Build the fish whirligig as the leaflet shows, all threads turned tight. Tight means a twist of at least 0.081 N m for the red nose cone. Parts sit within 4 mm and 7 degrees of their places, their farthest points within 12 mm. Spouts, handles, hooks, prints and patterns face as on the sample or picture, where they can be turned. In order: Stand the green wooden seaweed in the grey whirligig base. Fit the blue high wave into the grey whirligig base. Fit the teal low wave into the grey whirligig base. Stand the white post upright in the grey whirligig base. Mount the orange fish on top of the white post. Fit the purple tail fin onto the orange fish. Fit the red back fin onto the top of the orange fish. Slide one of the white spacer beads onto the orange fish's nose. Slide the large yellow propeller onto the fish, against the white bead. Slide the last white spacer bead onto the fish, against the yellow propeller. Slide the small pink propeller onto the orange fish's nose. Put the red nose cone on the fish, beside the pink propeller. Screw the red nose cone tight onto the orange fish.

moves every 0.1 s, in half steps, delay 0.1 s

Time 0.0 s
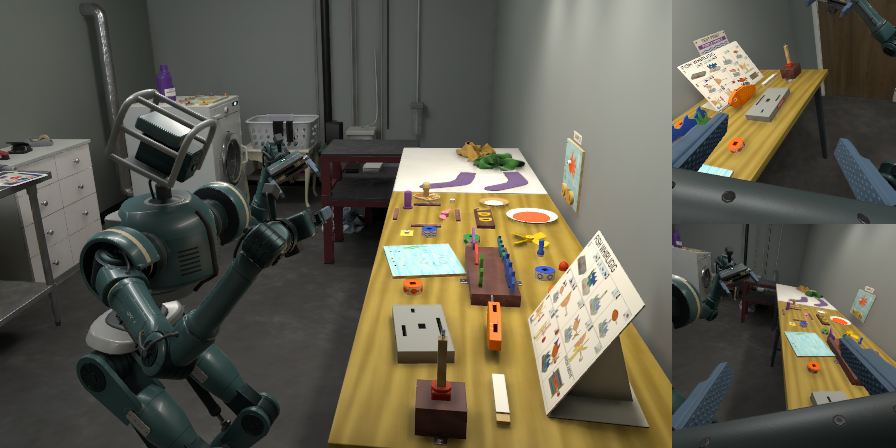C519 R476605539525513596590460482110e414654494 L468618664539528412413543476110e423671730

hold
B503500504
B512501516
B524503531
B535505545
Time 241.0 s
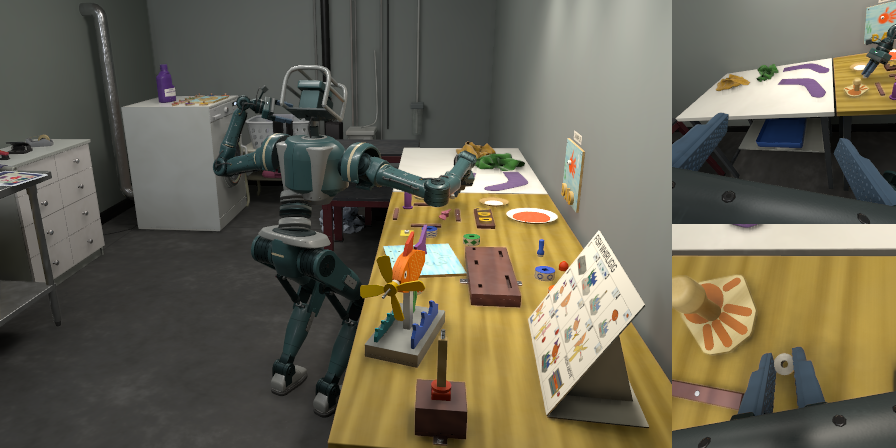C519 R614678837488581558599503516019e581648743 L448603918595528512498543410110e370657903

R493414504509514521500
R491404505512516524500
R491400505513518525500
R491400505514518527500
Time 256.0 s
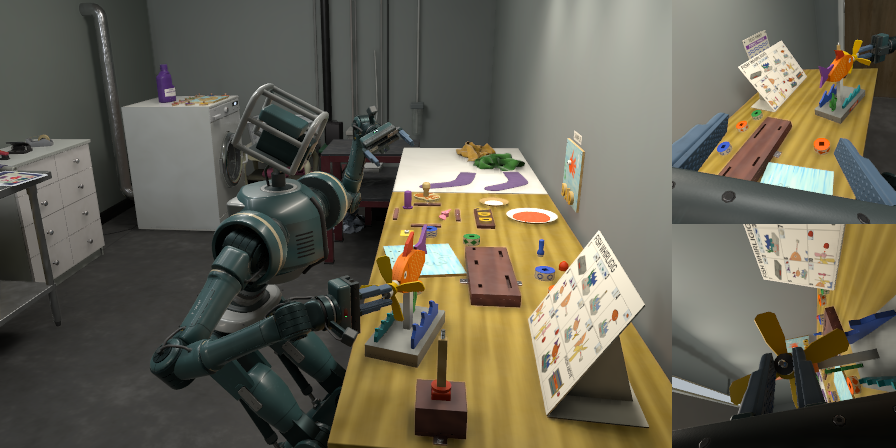C519 R520642530588500547501600499019e407676523 L539603688537528412413543477110e504657759

R504500507
R502500506
hold
hold
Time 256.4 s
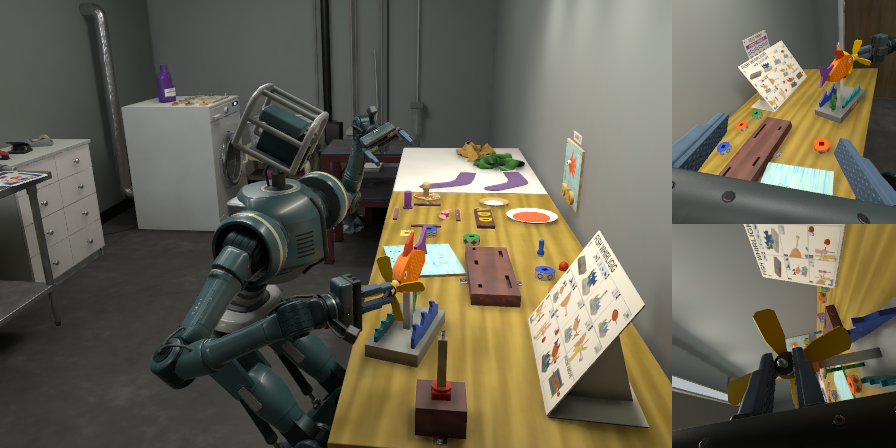C519 R521642531588500548501600499019e408675522 L539603688537528412413543477110e504657759

hold
R500500500500500500516
hold
hold
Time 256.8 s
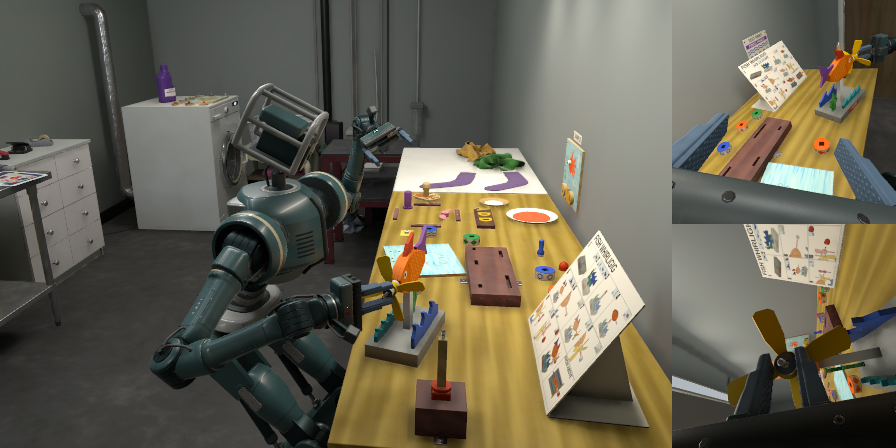C519 R521642531588500548501600499028e408675522 L539603688537528412413543477110e504657759

hold
R499500498
R492500496
R481502490
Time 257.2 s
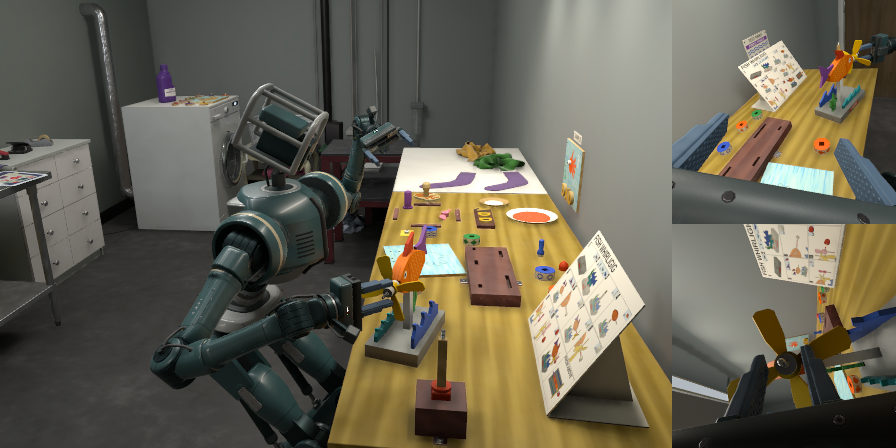C519 R521642531588500548501600499035e408675522 L539603688537528412413543477110e504657759

R470500483
R464494478
R460484476
R462466479500500500511
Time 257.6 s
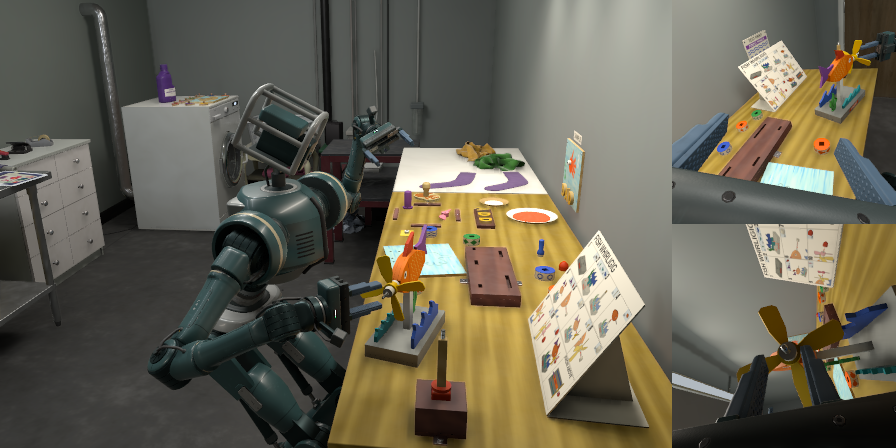C519 R514641527588500548501600499035e405677525 L539603688537528412413543477110e504657759

R470444483
R481424490
R492408496
R497400500
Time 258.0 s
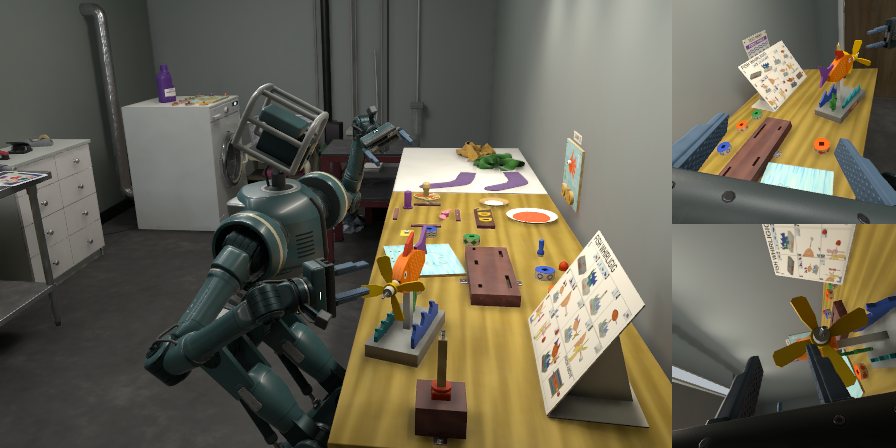C519 R508630524588500548501600499046e404674523 L539603687537528412413543477110e504657759

R500396500
R500404500
R500416500
R499434498
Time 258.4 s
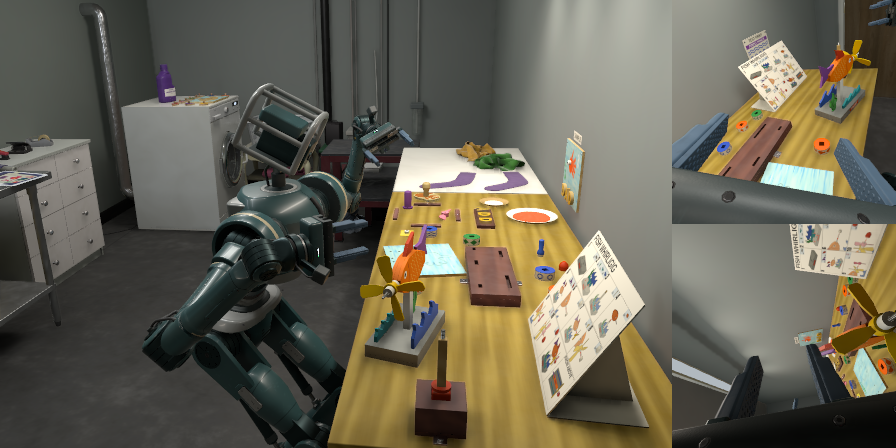C519 R508606524588500548501600499046e408659514 L539603688537528412413543477110e504657759

R500458500
R500476500
hold
hold
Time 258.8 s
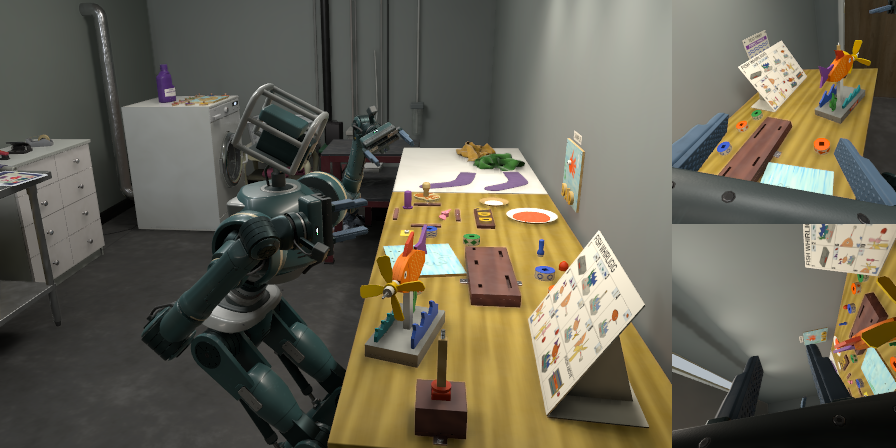C519 R508597524588500548501600499046e409651511 L539603688537528412413543477110e504657759

hold
hold
hold
R500500500
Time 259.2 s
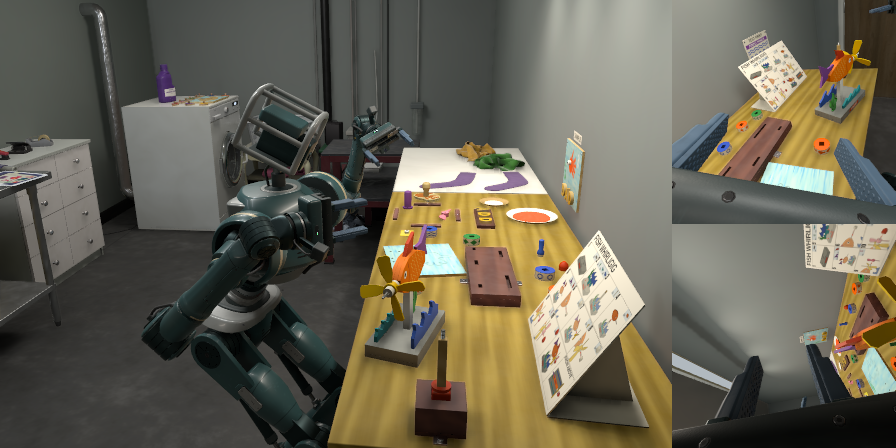C519 R508597524588500548501600499046e409651511 L539603688537528412413543477110e504657759

hold
B500502502
B499505505
B499508507
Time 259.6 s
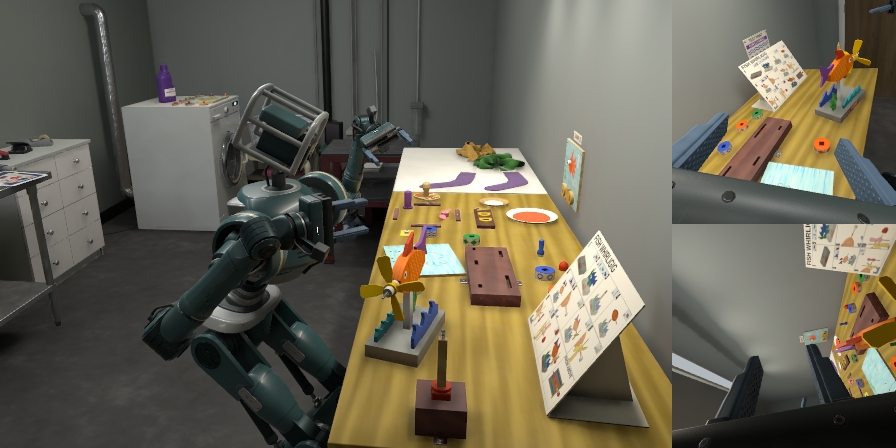C519 R508597524587500549501600499046e410651512 L539603688537528412413543477110e504657759

B499511510
B498514513
B497516515
B497519517
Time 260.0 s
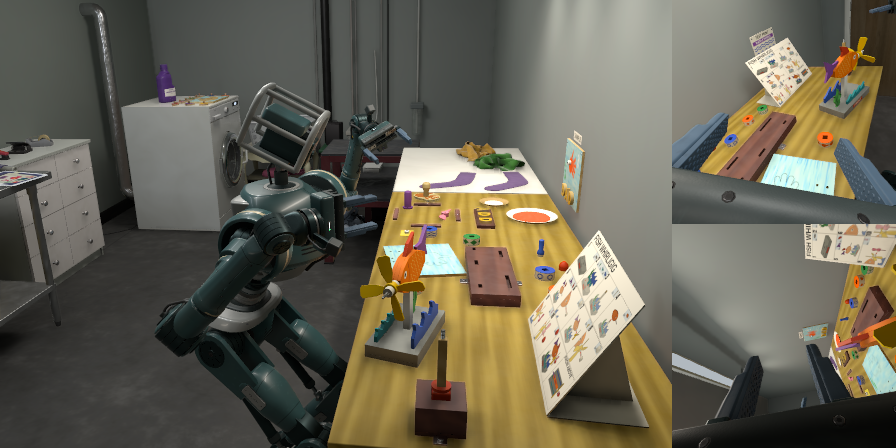C519 R514597532586500552501600499046e415651515 L539603697540528413414543474110e501657766

B497521520
B497524523
B496526525
B496528527
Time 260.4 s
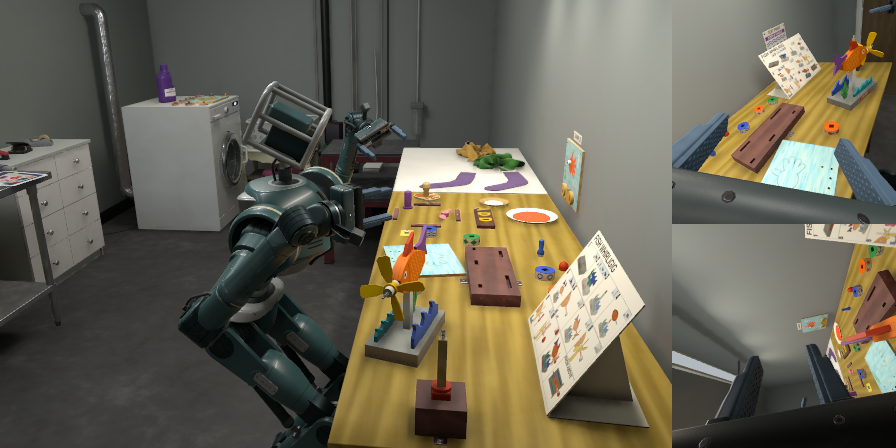C519 R523597546582500557501600499046e424651522 L537603712546528416416543468110e496657778

B495530528
B495531529
B495533532
B495535533
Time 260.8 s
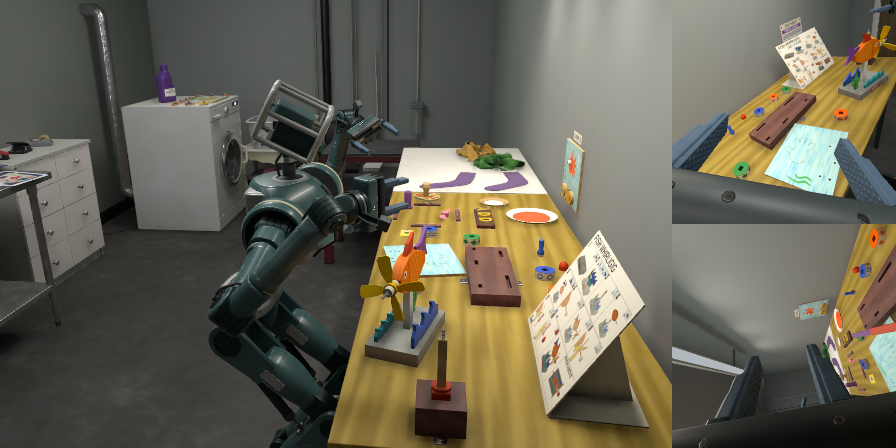C519 R534597566577500564501600499046e437651534 L533603733553528420419543461110e486657794

B494536534
B494537535
B494538536
B494538536
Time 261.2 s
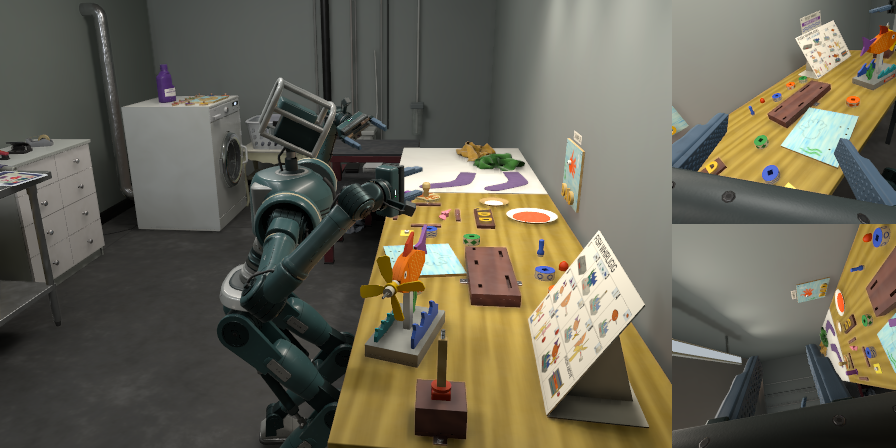C519 R544597592570500572501600499046e452651549 L526603757562528426423543453110e473657813

B494539537
B494539537
B494539537
B493538536
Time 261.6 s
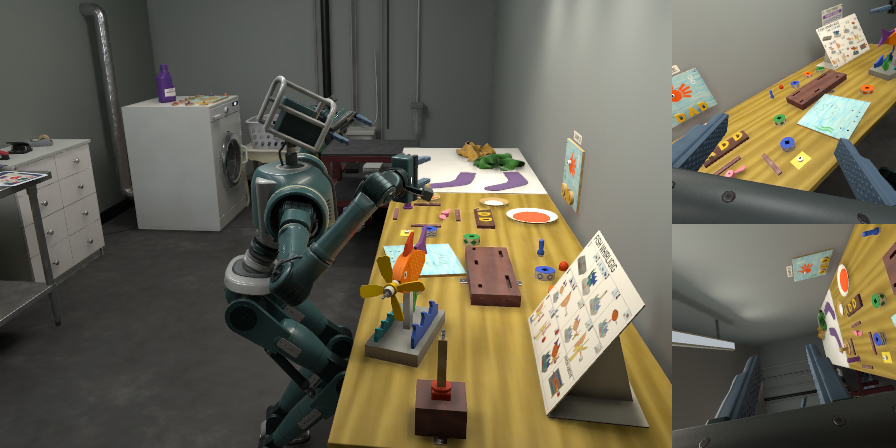C519 R553597620561500579501600499046e466651567 L516603783569528434429543444110e457657832

B493538536
B494537535
B495536534
B495534533
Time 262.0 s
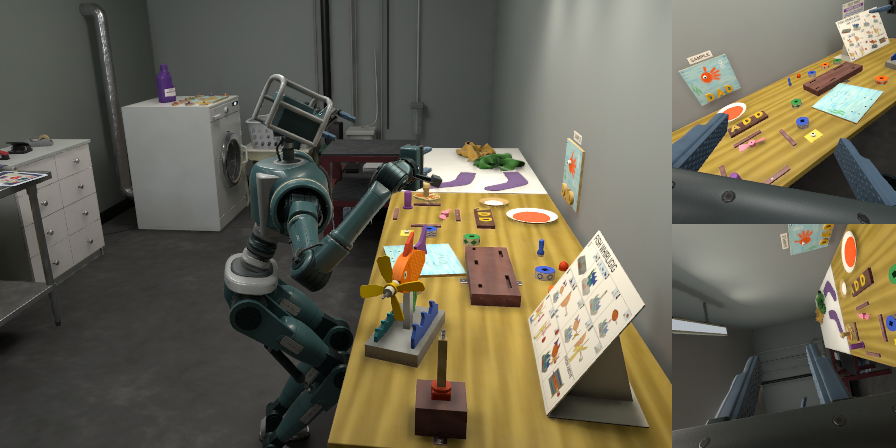C519 R558597648552500586501600500046e478651586 L504603806576528442436543437110e439657848

B495533531
B495532530
B495530529
B495528527
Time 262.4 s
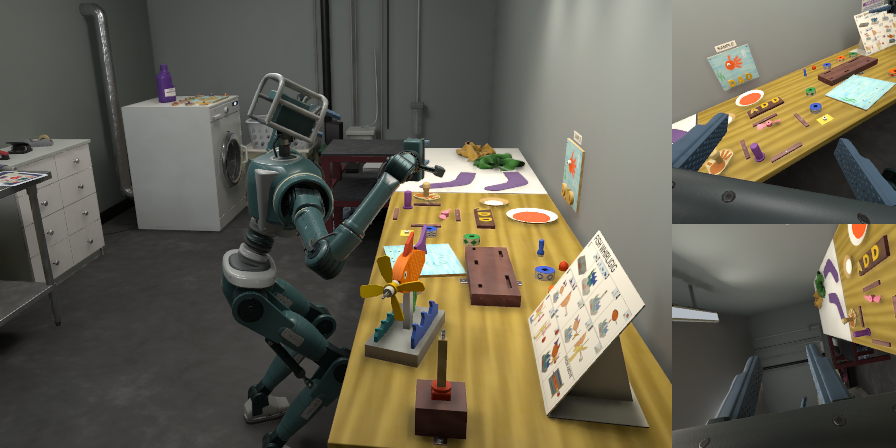C519 R560597673543500590501600500046e486651604 L491603825582528450442543431110e422657861

B496526524
B497524522
B497521520
B497519518
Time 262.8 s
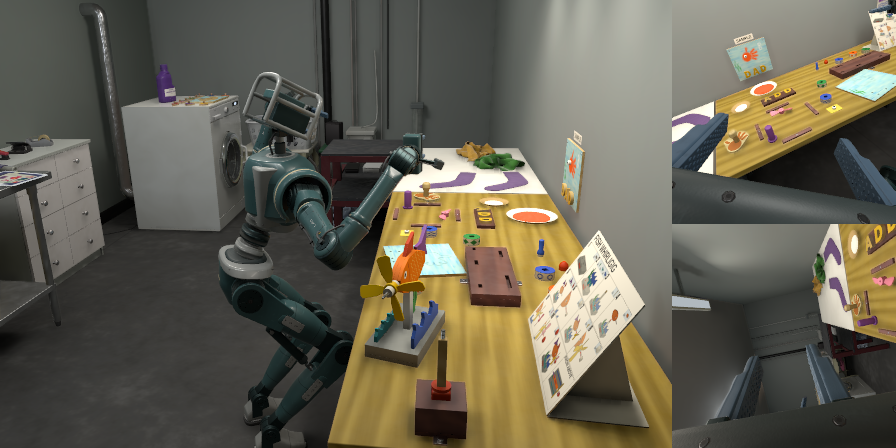C519 R560597692537500593501600500046e491651618 L479603838585528456447543427110e408657870

B498516516
B498513513
B499511510
B499508507
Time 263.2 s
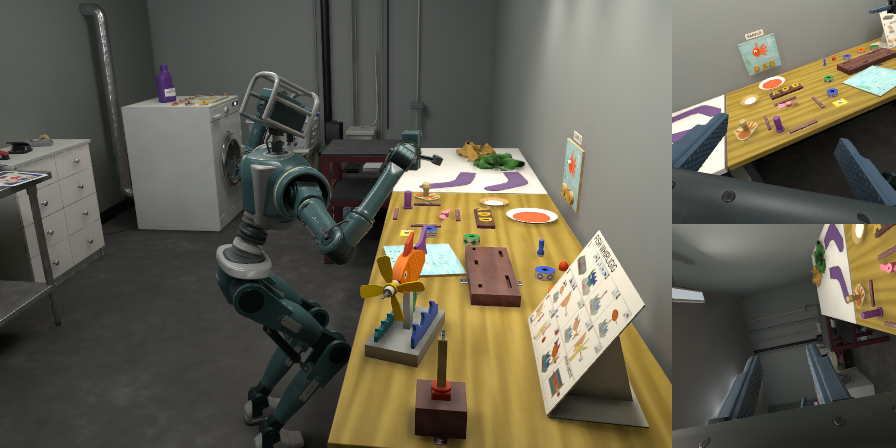C519 R559597704532500595501600500046e494651627 L472603846587528460451543424110e398657875

B499505504
hold
hold
hold
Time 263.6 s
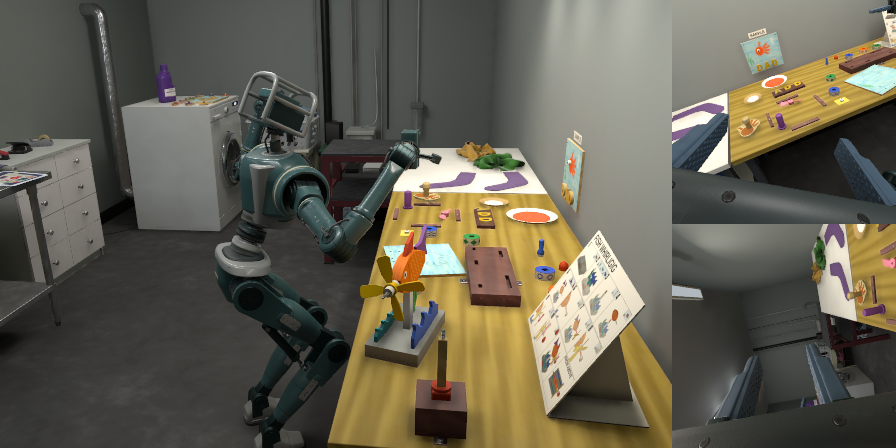C519 R558597707531500595501600500046e495651630 L470603848587528461452543424110e395657876

hold
hold
hold
hold
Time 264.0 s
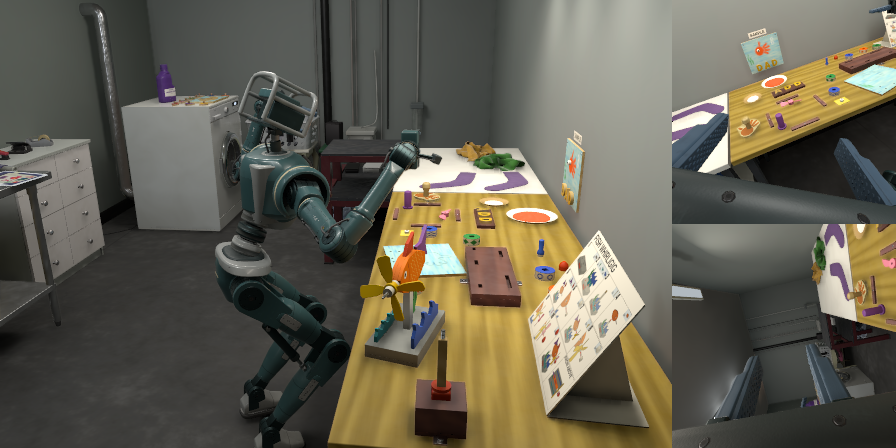C519 R558597706531500595501600500046e495651630 L470603848587528461452543424110e395657876

hold
hold
hold
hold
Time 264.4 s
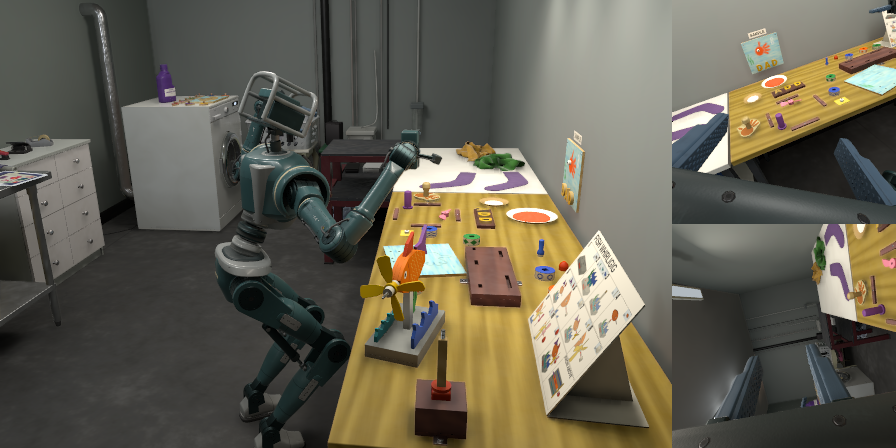C519 R558597707531500595501600500046e495651630 L470603848587528461452543424110e395657876

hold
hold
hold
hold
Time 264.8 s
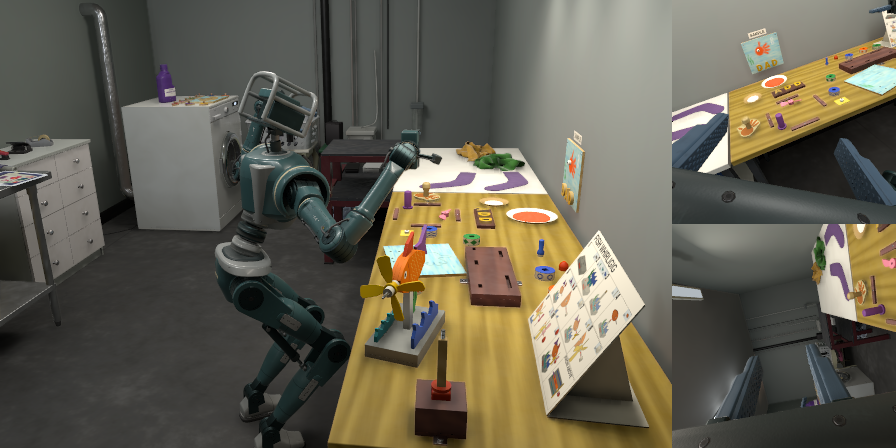C519 R558597707531500595501600500046e495651630 L470603848587528461452543424110e395657876

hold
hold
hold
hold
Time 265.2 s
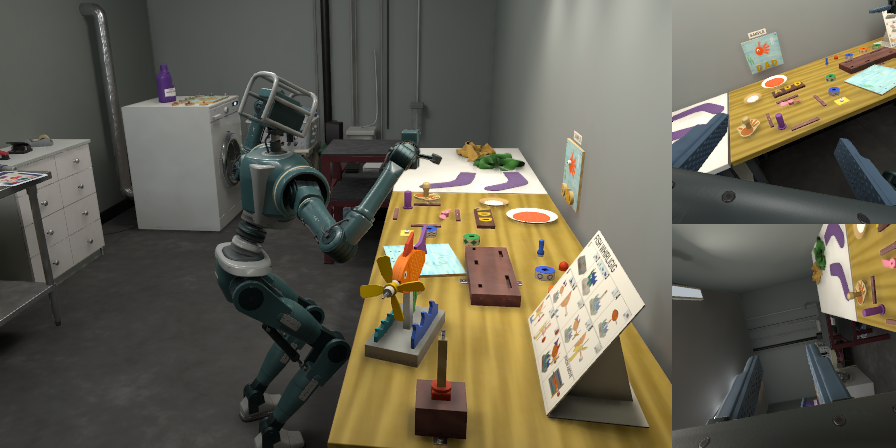C519 R558597707531500595501600500046e495651630 L470603848587528461452543424110e395657876

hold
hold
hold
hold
